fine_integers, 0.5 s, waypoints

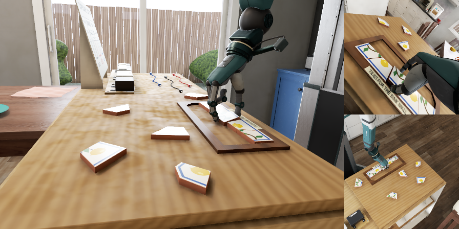R 448 164 37, -12 11 -99, 98 15 -10, 30, tips 16 14 124, 15 75 126, 7 45 67. Camera 726 674 203, -26 -92 -29, -96 26 3
44814,16417,3676,-19440,-22597,-62,3025,1623,1447,12434,1536,7486,12554,655,4458,6663

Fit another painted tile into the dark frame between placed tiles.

44819,16428,3764,-19461,-22596,-51,3533,1615,1005,12441,1521,7927,12575,657,4461,6656
